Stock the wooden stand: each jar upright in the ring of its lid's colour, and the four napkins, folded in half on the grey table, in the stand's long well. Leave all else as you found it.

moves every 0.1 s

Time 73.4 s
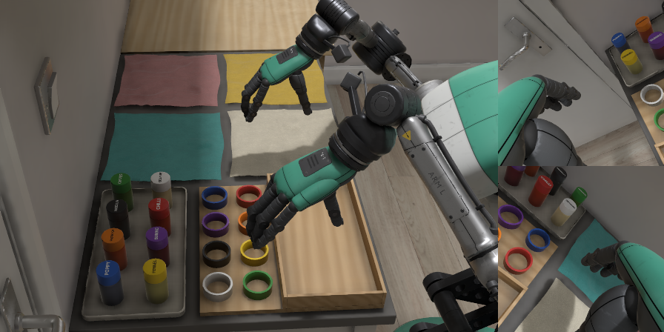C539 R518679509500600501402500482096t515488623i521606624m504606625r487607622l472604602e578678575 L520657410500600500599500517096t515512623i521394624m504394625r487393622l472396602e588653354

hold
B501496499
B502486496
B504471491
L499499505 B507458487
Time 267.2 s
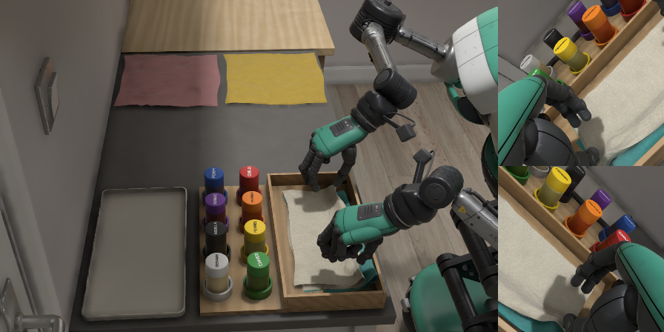C539 R542702484493600498403492475032t514523624i524570625m506570625r490540566l479539559e575663577 L546701437493600502598508480032t515476624i524430626m506430625r490459566l479461559e636687384

R498485499500500499500t501495500i500505500m500505500 L497484500t500505500i500495500m500495500
R498485500t501498500i500502500m500502500 L497485500500500499500t500502500i500498500m500498500
R498486500501500499500t500494500i500506500m500506500 L498486500500500499500t500506500i500494500m500494500
R498487500t500495500 L499488500e494493501
R499492500 L499492500
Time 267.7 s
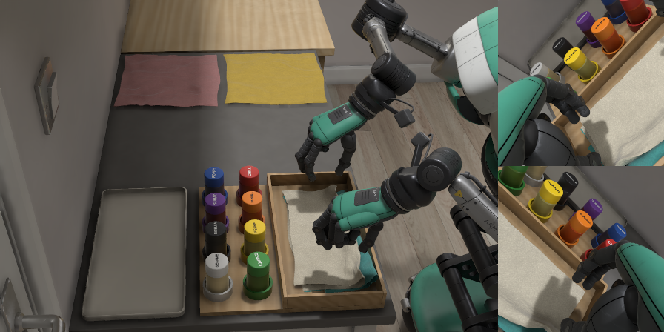C539 R541695484495600499403494475045t515517624i524577625m506577625r490540566l479539559e576661576 L544693437494600501598506480045t515483624i524423626m506423626r490459566l479461559e632684385

hold
hold
hold
hold
B500494500
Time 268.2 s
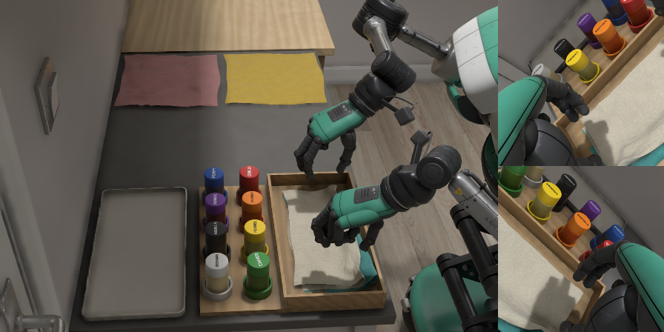C539 R540694484494600499403494475048t515515624i524578625m506578625r490540566l479539559e576661576 L544693437494600501598506480047t515484624i524422626m506422626r490459566l479461559e631684385

B500483500
B500469500
B500458499
B500449499
B500442500
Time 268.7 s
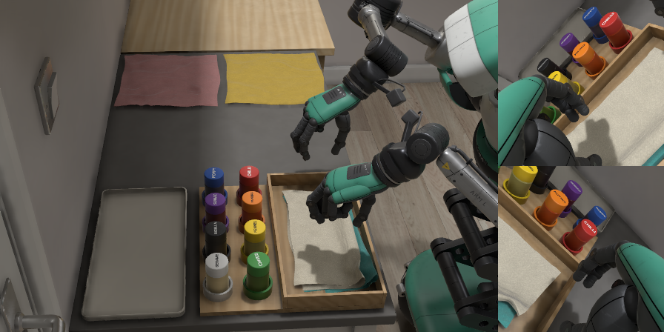C539 R539694502494600499403494475048t515515624i524578625m506578625r490540566l479539559e575660593 L543693454494600501598506480047t515484624i524422626m506422626r490459566l479461559e630684402

B500437500
B500435500
B500435499
B500437499
B500443499
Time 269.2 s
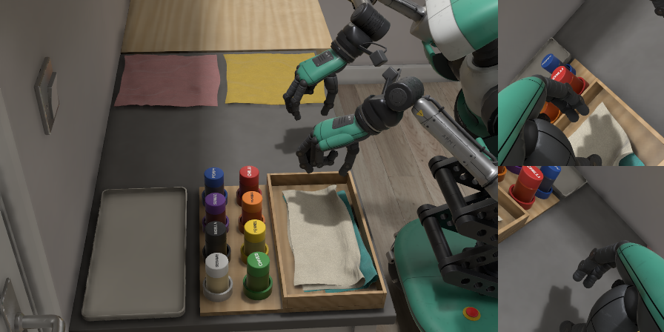C539 R537694536494600499403494475048t515515624i524578625m506578625r490540566l479539559e573660628 L541693489494600501598506480047t515484624i524422626m506422626r490459566l479461559e628684436

B500451500
B500461500
B500472500
B500484500
hold
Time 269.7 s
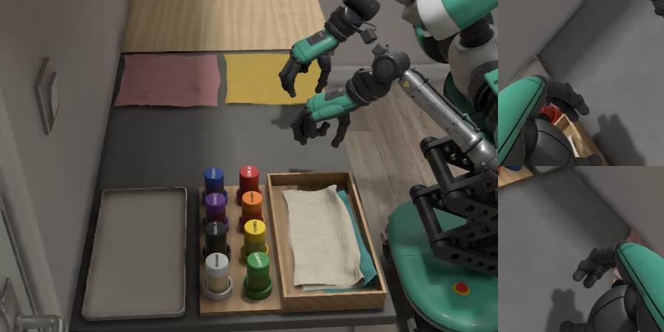C539 R536694555494600498403494475048t515515624i524578625m506578625r490540566l479539559e572661646 L540692508494600501598506480047t515484624i524422626m506422626r490459566l479461559e626684455

hold
hold
hold
hold
hold
